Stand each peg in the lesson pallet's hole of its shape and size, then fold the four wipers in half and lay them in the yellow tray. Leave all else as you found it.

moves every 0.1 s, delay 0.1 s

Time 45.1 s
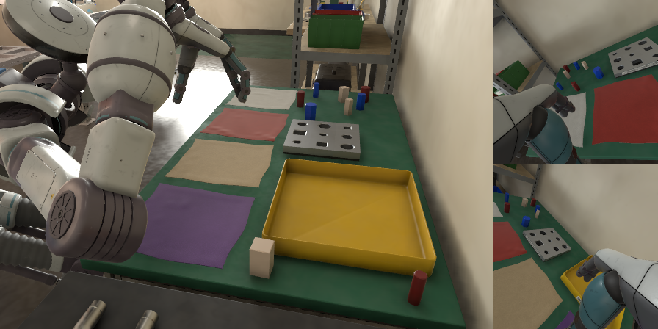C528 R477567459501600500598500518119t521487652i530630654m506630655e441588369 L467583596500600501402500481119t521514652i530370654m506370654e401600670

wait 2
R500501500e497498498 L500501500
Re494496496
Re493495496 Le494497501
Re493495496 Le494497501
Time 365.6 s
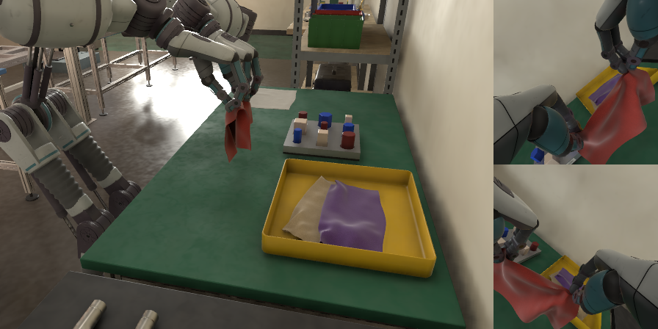C528 R487568449521598495598479494000t521567648i532580654m506567651e366505375 L497578495520598495411521540000t521453654i530436655m506440654e491551618

hold
hold
hold
hold
hold
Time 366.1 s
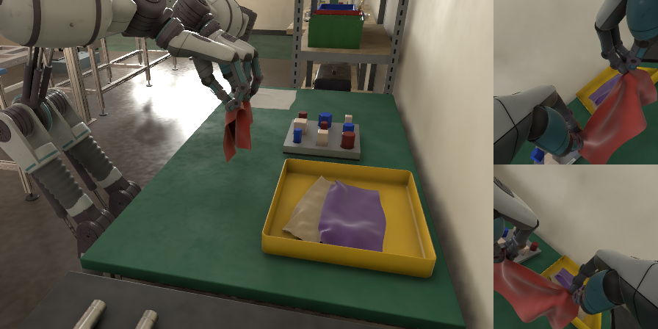C528 R487568449521598495598479494000t521567648i532580654m506567651e366505375 L497578495520598495411521540000t521453654i530436655m506440654e491551618

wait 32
Lt503473489
hold
hold
hold
hold
hold
hold
hold
hold
hold
hold
hold
hold
hold
R502500497 L502500498
R505500494 L505500494
R508500489 L508499490
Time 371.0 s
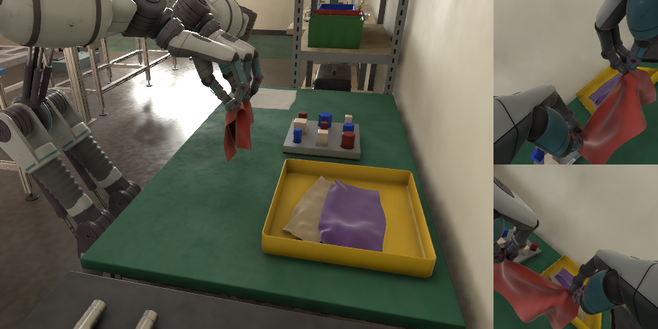C528 R487568449521598495598479494000t521567648i532580654m506567651e366505375 L498578494520598495411521540000t521453654i530437655m506440654e491551617

R511501486 L511499487
R514501482 L514498483
R516500479 L516498479
R518500476 L519498477e505495481
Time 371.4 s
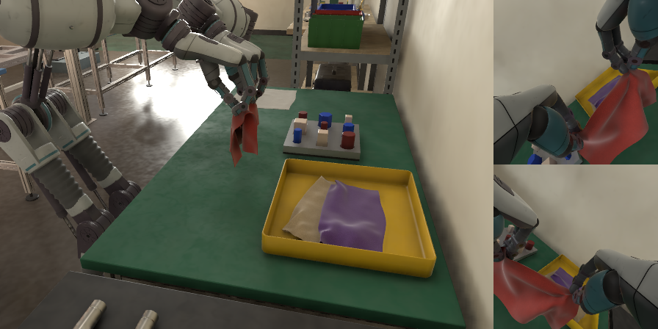C528 R492569443520598495598480494000t521567648i532580654m506567651e366505375 L503577488520598495411521540000t521453654i530437655m506440654e493550611

R519500474e501497500 L520498476e505494480
R520500474500500499500e502496500 L520498476499500498500e504495481
R520500475499500498500 L520498476499500497500e502496481
R520502477499500497500 L522499478499499497500e501497483
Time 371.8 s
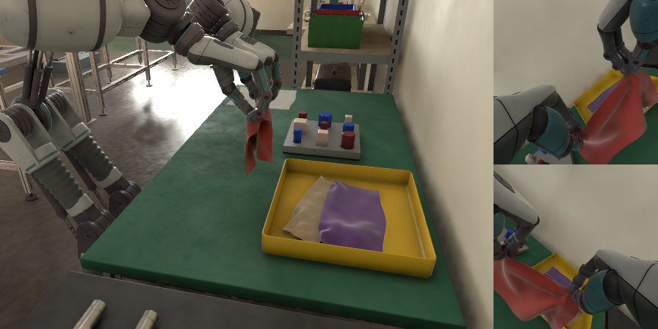C528 R501569432521598495598479494000t521567648i532580654m506567651e367504375 L511577478521598495411521540000t521453654i530437655m506440654e494548603

R522501478499500496500 L523498479499500497500e501497484
R524502479499500496500 L524500481499500497500e502498486
R525502480499500497500 L525500481498500496500e501498487
R526502481499500497500 L527500483498500496500e501497488
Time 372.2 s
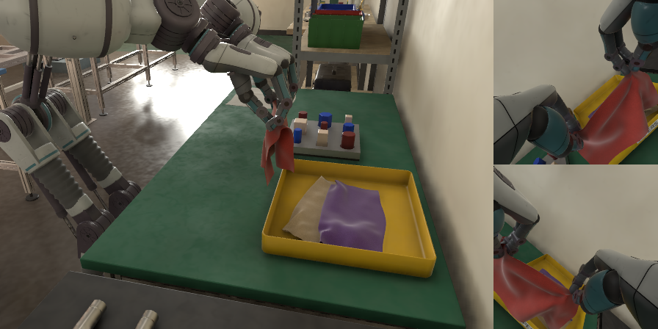C528 R510570423525597494597475495000t521567648i532580654m506567651e371504375 L521577469525597494411525539000t521453654i530437655m506440654e495547596

R527501483499501496500 L527500484498500496500e500497489
R527503485499501496500 L527502486499500497500e500499489
R528502485499500496500 L528501486499500496500e500498489
R528503485499500497500 L528502486499500496500e500498489
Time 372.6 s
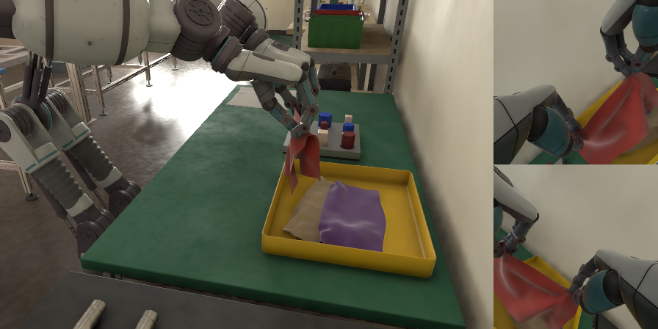C528 R522570416529595493595471494000t521567648i532580654m506567651e378504376 L532577462529595493412529538000t521453654i530437655m506440654e495545590

R528502485499500496500 L528502486498500496500e500498489
R528502485499500496500 L528501486498500496500e500498488
R527504485499501496500 L528502486e500498487
R528504486499501497500 L528503487499500497500e499498487
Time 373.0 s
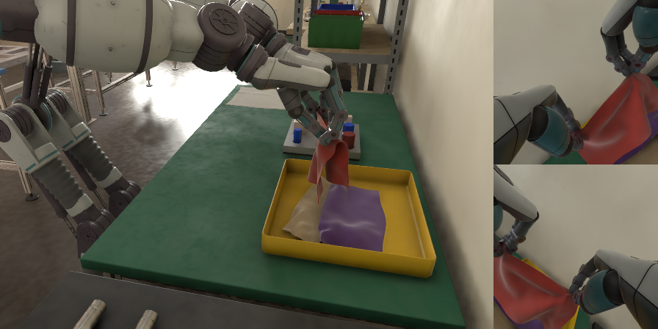C528 R534571409533594492594466495000t521567648i532580654m506567651e386505378 L544577456533594492414534538000t521453654i530437655m506440654e495544585

R529506488499500497500 L529505489499499496500e498500488
R529506489499500496500 L529506490498500496500e498500489
R528509490499500496500 L529508491498500496500e498501489
R529509490499501496500t505523487 L529508491498500496500e498502489
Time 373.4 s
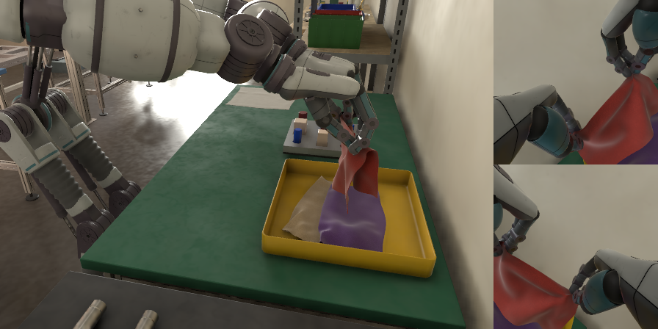C528 R546574404537592491593462495000t521567648i532580654m506567651e395506381 L557579451537592491415538537000t521453654i530437655m506440654e494543579

R529510491499501496500 L529509492499500496500e498502488
R527511493 L528510494499500497500e498502489
R525509494499500497500 L525508494499500497500
R521509495499500497500 L521507496499500497500
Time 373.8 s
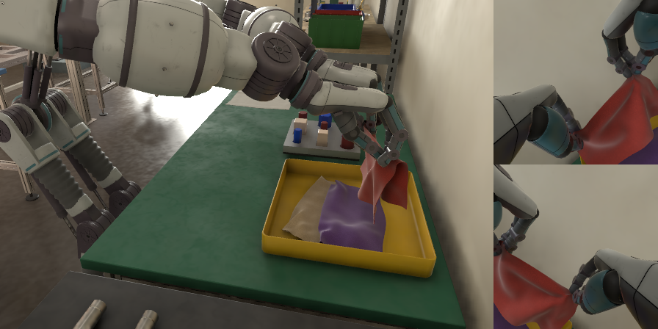C528 R558577401541591490591459495000t521567648i532580654m506567651e405510384 L568583447541591490416541536000t521453654i530437655m506440654e493544573

R517508496499500497500 L517507497499500497500
R513505496 L513505498
R509503498 L510504498499500498500
R504501498500501499500
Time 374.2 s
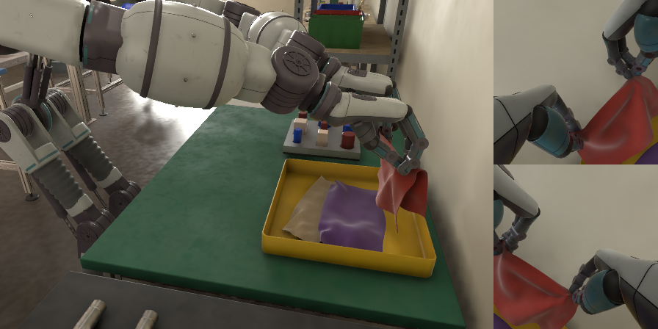C528 R565580399543590489590456495000t521567648i532580654m506567651e410513387 L575585446543590490418544536000t521453654i530437655m506440654e492544570

R501501499
hold
hold
hold
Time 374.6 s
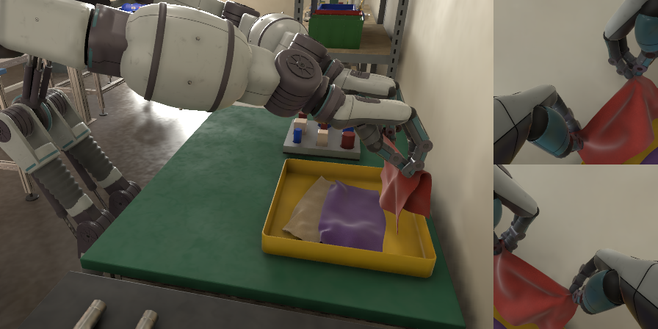C528 R566581399544589489589456495000t521567648i532580654m506567651e410514387 L576586446544589489418545535000t521453654i530437655m506440654e492545570

hold
hold
hold
hold
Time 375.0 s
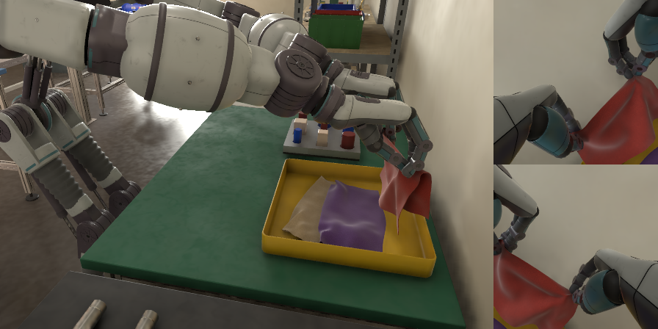C528 R566581399544589489589456495000t521567648i532580654m506567651e410514387 L576586446544589489418545535000t521453654i530437655m506440654e492545570

hold
hold
hold
hold
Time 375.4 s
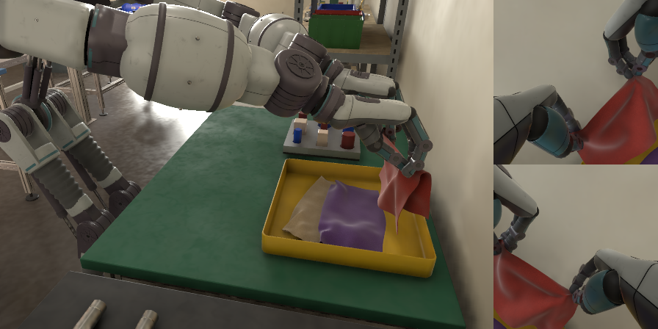C528 R566581399544589489589456495000t521567648i532580654m506567651e410514387 L576586446544589489418545535000t521453654i530437655m506440654e492545570

hold
hold
R500502500 L501502500
R500504500 L502504500
R500507500 L503507500
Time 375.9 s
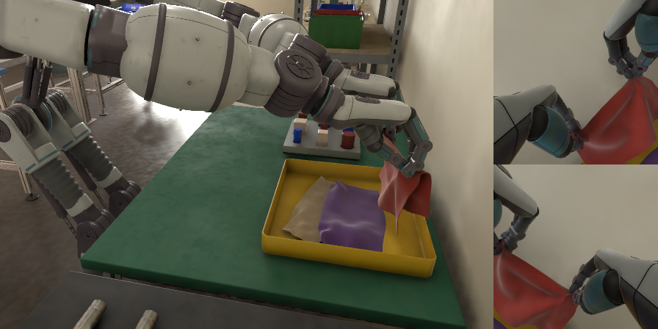C528 R566581399544589489589456495000t521567648i532580654m506567651e410514387 L576587446544589489418545535000t521453654i530437655m506440654e492545570

R499509500 L503508499
R499511500 L503510499
R499513500 L503511499e499501497
R499512500 L504512499
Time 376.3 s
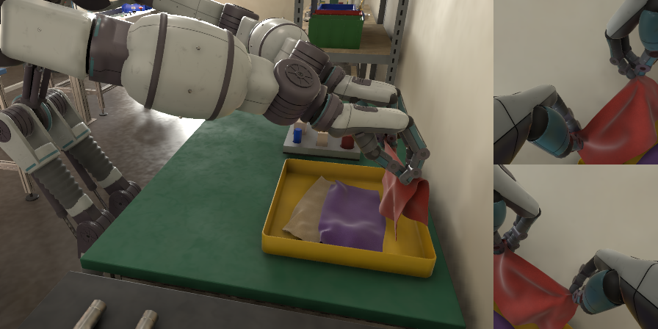C528 R565586399544589489589456494000t521567648i532580654m506567651e410517387 L578591445544589489418545536000t521453654i530437655m506440654e491547569

R498512500 L504511500
R496512501 L501512500
R494511501 L499511501
R492509502 L495511501
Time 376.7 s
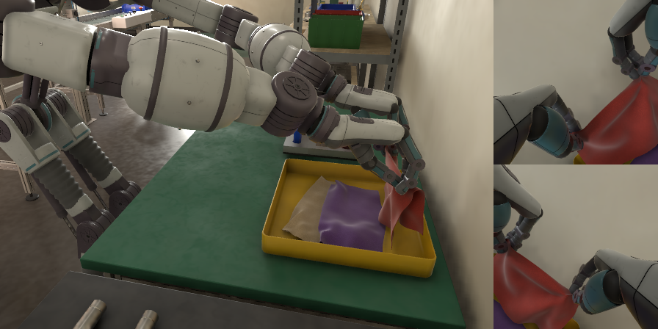C528 R564591399544589489589456495000t521567648i532580654m506567651e409521387 L578595445544589489418545535000t521453654i530437655m506440654e490548568

R491507502 L493510502
R490507502 L493509502
R490508502 L493509502
R491508502e491512498 L493510501
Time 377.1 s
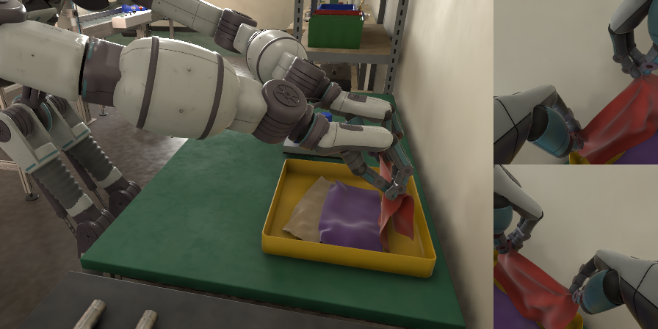C528 R560594400544589489589455494000t521567648i532580654m506567651e405524386 L576599446544589489418545535000t521453654i530437655m506440654e490551569

R491508502e489514498 L494511501
R490508503e489514498 L495511502500501500500
R490507502500500499500e489512497 L494511502
R491507502e490511498 L494509502
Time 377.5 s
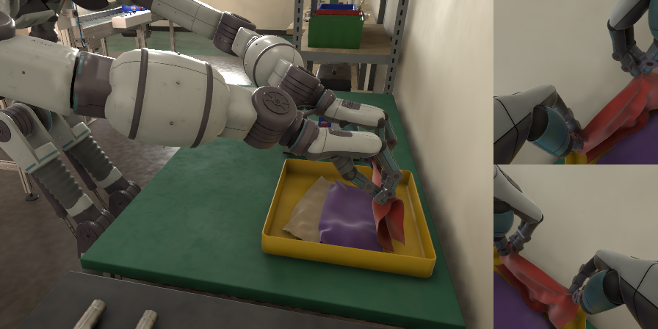C528 R556597401544589489589455494000t521567648i532580654m506567651e401529385 L573604447544589489418545536000t521453654i530437655m506440654e489554570

R493507502e492510499 L494509501
R495504501e494506499 L495505501
R495505501e496504499 L495506501
Re497501499
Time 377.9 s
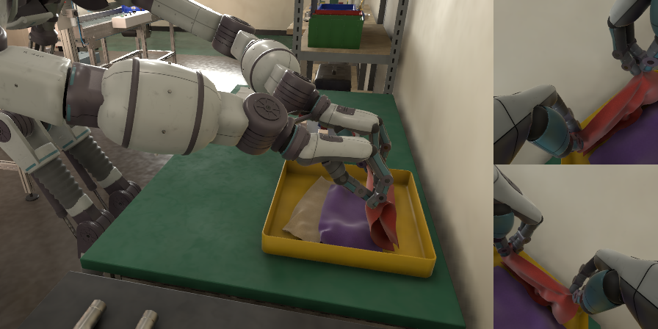C528 R554599402544589489589455495000t521567648i532580654m506567651e398532384 L571607447544589489418545536000t521453654i530437655m506440654e488556571

hold
hold
hold
hold
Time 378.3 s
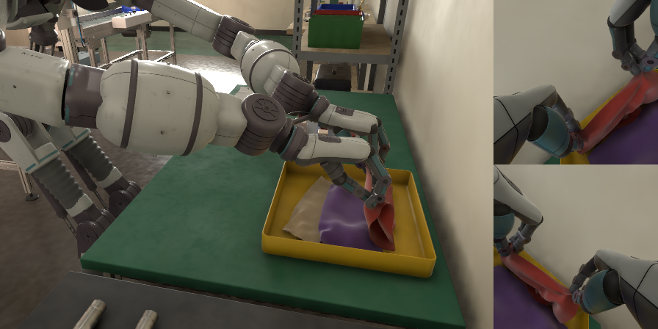C528 R553599402544589489589455495000t521567648i532580654m506567651e398532384 L571607447544589489418545536000t521453654i530437655m506440654e488556571

hold
hold
hold
hold
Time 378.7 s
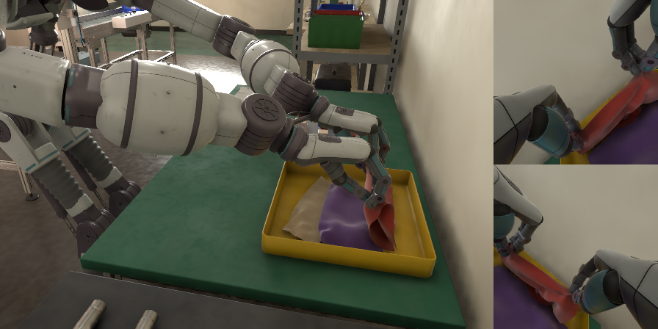C528 R553599402544589489589455495000t521567648i532580654m506567651e398532384 L571607447544589489418545536000t521453654i530437655m506440654e488556571

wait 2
R498502500 L499501500
R495503501e495507500 L497502501
R492504502e491510499 L495503501
R491505502e490510499 L494502501
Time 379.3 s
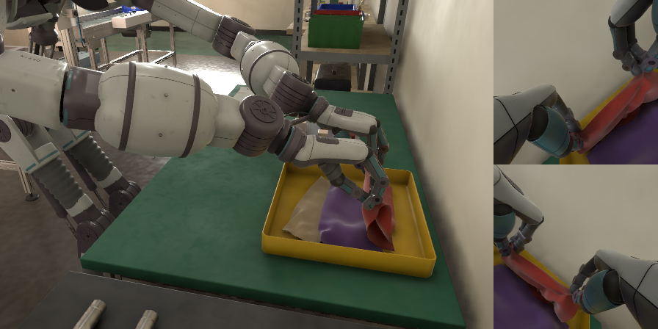C528 R552600403544589489589455495000t521567648i532580654m506567651e396534384 L570607447544589489418545536000t521453654i530437655m506440654e488556572

R489507503e489512499 L493504502
R488507503e487514499 L493503502
R487508503e487512499 L493506502
R488508503e486511499 L493505501
